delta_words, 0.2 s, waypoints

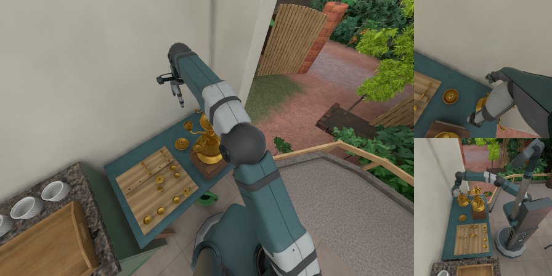R -132 452 522, 7 97 -22, -40 23 89, 96, tips 15 4 124, 23 119 118, 4 121 123. Base. Head 40 56. Camera 895, 0 83 56, 100 0 0

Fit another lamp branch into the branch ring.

R right 1t500500500i501500500m500500500 B484499562
